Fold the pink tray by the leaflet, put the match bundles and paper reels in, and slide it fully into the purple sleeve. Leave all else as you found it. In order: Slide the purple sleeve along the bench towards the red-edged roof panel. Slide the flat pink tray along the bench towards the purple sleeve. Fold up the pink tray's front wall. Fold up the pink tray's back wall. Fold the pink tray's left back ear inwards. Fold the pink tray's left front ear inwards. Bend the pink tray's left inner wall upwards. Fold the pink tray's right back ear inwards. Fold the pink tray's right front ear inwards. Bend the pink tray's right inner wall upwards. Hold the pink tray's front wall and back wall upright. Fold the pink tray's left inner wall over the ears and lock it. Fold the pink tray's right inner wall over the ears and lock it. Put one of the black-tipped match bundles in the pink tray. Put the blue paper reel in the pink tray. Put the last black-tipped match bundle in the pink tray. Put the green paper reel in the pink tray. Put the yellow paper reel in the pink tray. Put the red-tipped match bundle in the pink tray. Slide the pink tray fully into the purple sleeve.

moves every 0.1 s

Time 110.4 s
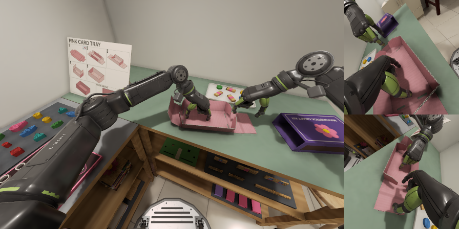C545 R577583333505600498405505530044t515506623i515588624m506543575r491540566l479539560e626559266 L529597340499600501402499519055t515500625i514405625m506456573r490459565l479461558e442563312 E500545

R519508510501500504500t500502497i500497494m500500499r499500500l500501500
R516512509501500504500t500502493i500497492l500501500
R513516507502500504500i500500492m500500501r500500501l500500501
R511520506502500503500t500503491i500498493
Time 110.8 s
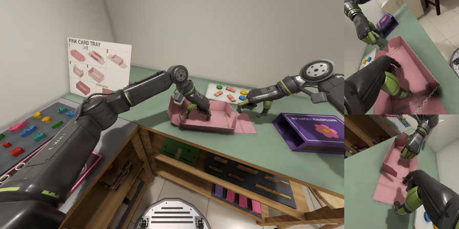C545 R583589336499600500405499530038t515510616i515583615m506543574r490540566l479539560e627561263 L529597340499600501402499519055t515500625i514405625m506456573r490459565l479461558e442563312 E500545

R509521505501500503500t500504498i500497500l500499500
R506520504501500503500t500509498i501492498m500500498r500500498l500500497
R503519502t500502499i500499500m499500500r499500500l500500499
R500516501t500504497i500496497m500500499r500500499l500500499
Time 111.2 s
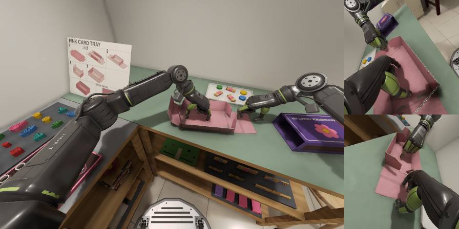C545 R586597337495600502405495530029t515516613i516577613m506544573r490540565l478539558e627563261 L529597340499600501402499519055t515500625i514405625m506456573r490459565l479461558e442563312 E500545

R499509501t500506497i500495498m500500497r500500497l501501498
R499503501i501493498
Rt500495499i500505499m500500502r500500502l500500502e500497501
Ri499508500r500500502l500499502
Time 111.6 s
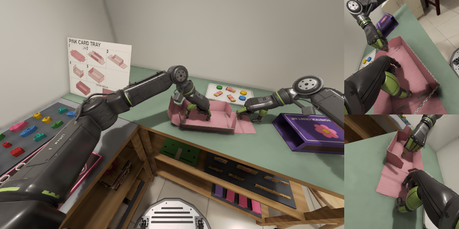C545 R585600337495600502405495530027t515518610i516576611m506543573r490540564l479539558e627564261 L529598340499600501402499519055t515500625i514405625m506456573r490459565l479461558e442563312 E500545

Rr500500502l500500502
Rr500500501l500500501
hold
R499501501
R499503501
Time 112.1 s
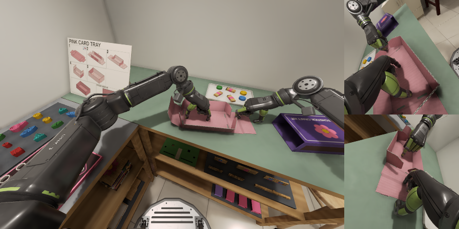C545 R585600338495600502405495530034t515513610i515581611m506544574r490540566l478539560e627564261 L529598340499600501402499519055t515500625i514405625m506456573r490459565l479461558e442563312 E500545

R500504501
R500503500
R499503500
R499500501
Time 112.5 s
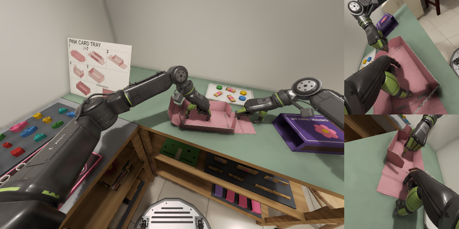C545 R585602338495600502405495530034t515513610i515581611m506544574r490540566l478539560e627564261 L529598340499600501402499519055t515500625i514405625m506456573r490459565l479461558e442563312 E500545

hold
hold
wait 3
R497500501
R494500501
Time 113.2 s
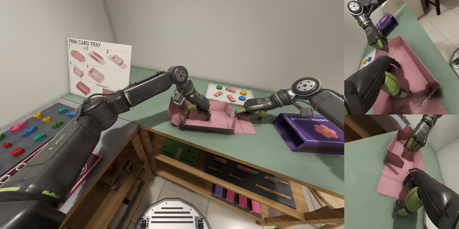C545 R585601338495600502405495530034t515513610i515581611m506544574r490540566l478539560e627564261 L529598340499600501402499519055t515500625i514405625m506456573r490459565l479461558e442563312 E500545

R493501502
R494501502
R495500502
hold
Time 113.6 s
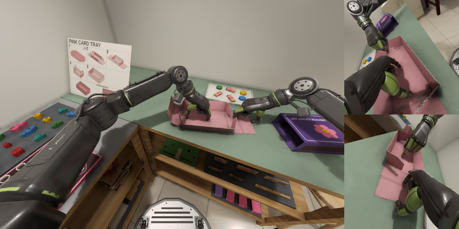C545 R583601338496600502405495530036t515511611i515581611m506544574r490540566l478539560e627564262 L529598340499600501402499519055t515500625i514405625m506456573r490459565l479461558e442563312 E500545

R496501501
hold
Rt501502500
Rt501503499
Rt502503499
R497500502t502504499
R496498502
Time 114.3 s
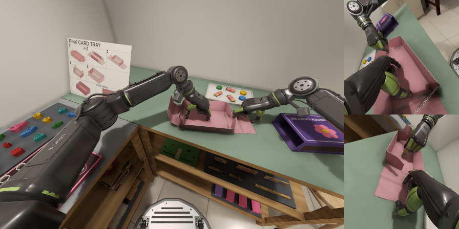C545 R583601338496600502405496530036t515511611i515581611m506544574r490540566l478539560e627564262 L529598340500600501402499519055t515501625i514405625m506456573r490459565l479461558e442563312 E500545

R496495501
R495491501
R494488501t501505498
R493487501
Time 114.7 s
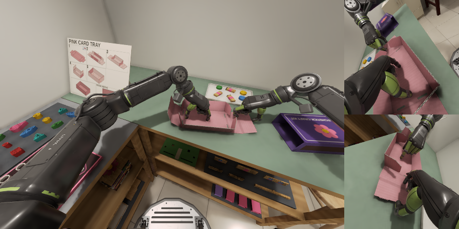C545 R582597338496600502405496530036t515511611i515581611m506544574r490540566l478539560e626564262 L529598340500600501402499519055t515501625i514405625m506456573r490459565l479461558e441563312 E500545

R491488502
R489489502t502506498
R487490502
R486491502t502506498
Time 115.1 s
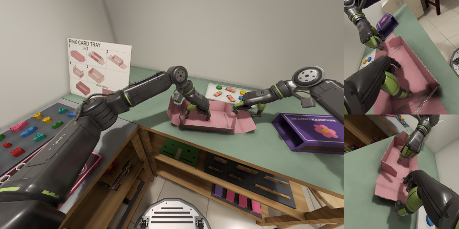C545 R580593338496600502405496530035t515512610i515581611m506544574r490540566l478539560e626563264 L529598340500600501402499519055t515501625i514405625m506456573r490459565l479461558e441563312 E500545

R486494503
R486496503
R487498502
R489499502
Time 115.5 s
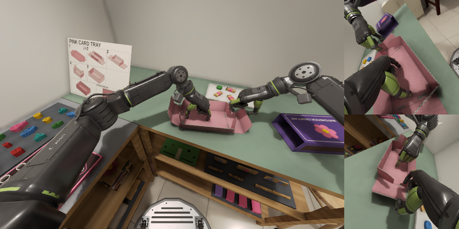C545 R575589339496600502405496530031t515516608i515581611m506544574r490540566l478539560e625562267 L529598340499600501402499519055t515500625i513405625m506456573r490459565l479461558e442563312 E500545

R493500502t501501501
Rt501500502
hold
R499501501t500499502
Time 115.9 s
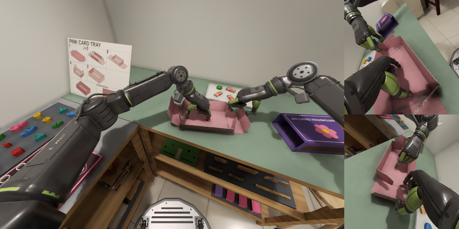C545 R573589339496600502405495530032t516515609i515581611m506544574r490540566l478539560e625563267 L529598340499600501402499519055t515500625i513405625m506456573r490459565l479461558e442563312 E500545

R500500501
R504497500t500499501
R510494500t500499501
R517498499
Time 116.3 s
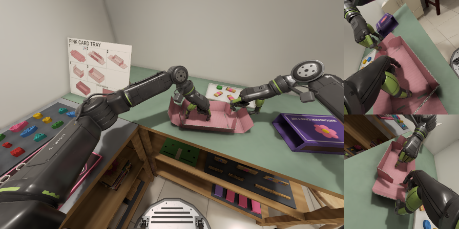C545 R577588339496600502405495530033t516514611i515581611m506544574r490540566l478539560e625562267 L529598340499600501402499519055t515500625i514405625m506456573r490459565l479461558e442563312 E500545

R522506498
R521515498
R516519499t499499499
R507521500
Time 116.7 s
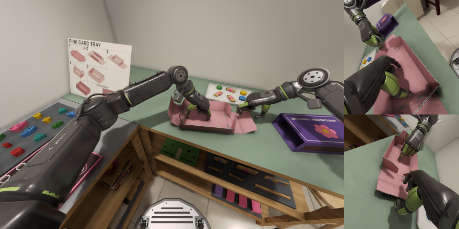C545 R585595338495600502405495530034t515513610i515581611m506544574r490540566l478539560e627563262 L529598340499600501402499519055t515500625i514405625m506456573r490459565l479461558e442563312 E500545

R499520501
R491514502500500501500
R486507503500500502500
R484500503501500503500e499499503
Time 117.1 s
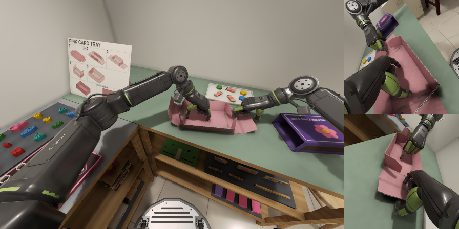C545 R581600338493600502405493530034t515513610i515581611m506544574r490540566l478539560e627565262 L529598340499600501402499519055t515500625i514405625m506456573r490459565l479461558e442563312 E500545

R484494503501500504500
R485485502502500507500
R486478502503500509500
R486475502502500507500
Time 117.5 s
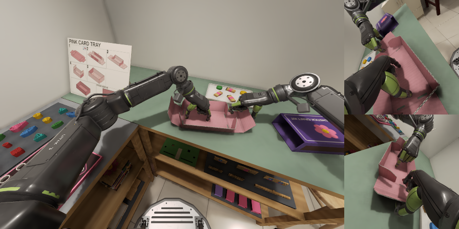C545 R574593339483598505406482530035t515512610i515581611m506544574r490540566l478539560e627564262 L529598340499600501402499519055t515500625i514405625m506456573r490459565l479461558e442563312 E500545

R483475503501500504500
R479481504t501501500
R477489504
R476496504
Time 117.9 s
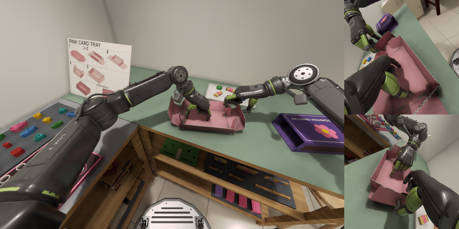C545 R565586340481598506407480530034t515513610i515581611m506544574r490540566l478539560e625564266 L529598340499600501402499519055t515500625i514405625m506456573r490459565l479461558e442563312 E500545

R476500504
R478503503
R481505503
R486506503t500500501
